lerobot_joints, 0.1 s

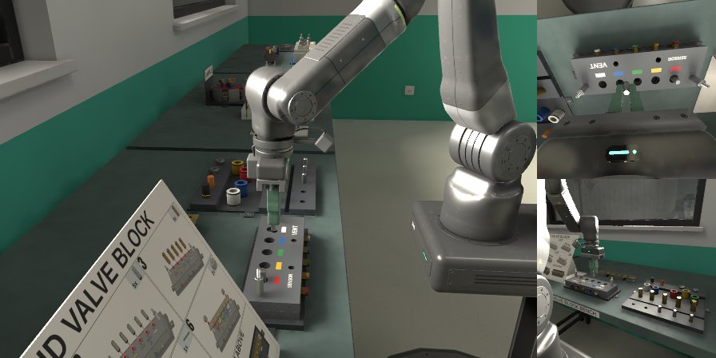R joints -30 32 95 -1 53 31, 476 164 926, 0 -1 -100, 1 100 -1, 11. Torso joints 432. Base. Camera 413 902 1316, 9 -91 -40, -100 -9 -1
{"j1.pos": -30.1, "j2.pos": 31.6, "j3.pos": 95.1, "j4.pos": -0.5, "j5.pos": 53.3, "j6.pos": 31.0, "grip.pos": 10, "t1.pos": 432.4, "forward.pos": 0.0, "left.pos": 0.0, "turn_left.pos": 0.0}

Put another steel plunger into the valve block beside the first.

{"j1.pos": -34.4, "j2.pos": 34.9, "j3.pos": 90.9, "j4.pos": -0.2, "j5.pos": 54.2, "j6.pos": 35.0, "grip.pos": 0, "t1.pos": 432.4, "forward.pos": 0.0, "left.pos": 0.1, "turn_left.pos": 0.0}
